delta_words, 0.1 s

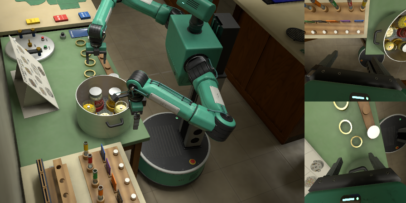R -186 1194 1458, 0 100 0, 98 0 18, 84. L 43 1047 924, 0 100 0, -21 0 98, 110. Base. Camera 1392, 9 71 70, 99 -12 0

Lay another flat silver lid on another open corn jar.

R left 6 down 20 away 62 L right 0 tipaway 0 B500500500
